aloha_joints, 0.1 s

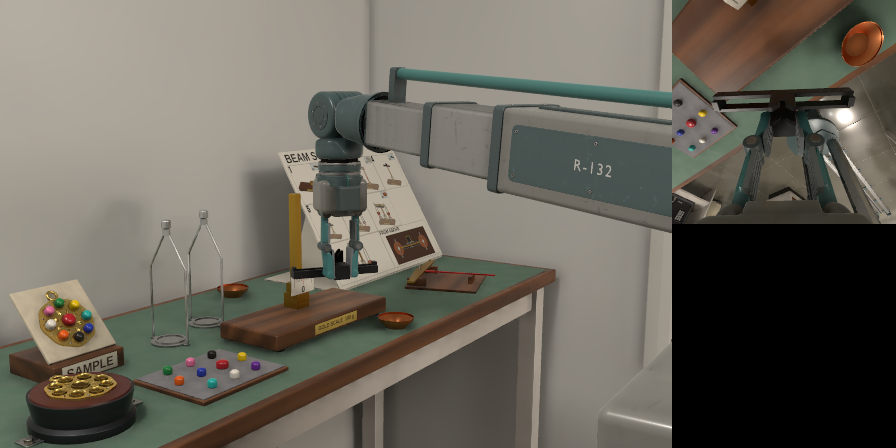R joints 19 95 103 107 0 -95 17, 681 -214 123, -1 0 -100, -58 -82 0, 23. Torso joints 626. Base. Camera -23 765 385, 58 -80 -16, -81 -59 0
[0.326, 1.652, 0.103, 0.107, -0.001, -1.659, 0.291, 0.24, 0.626, 0.000, 0.000, 0.000]

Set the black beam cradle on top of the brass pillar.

[0.325, 1.678, 0.107, 0.111, -0.005, -1.679, 0.519, 0.00, 0.626, 0.000, 0.000, 0.000]
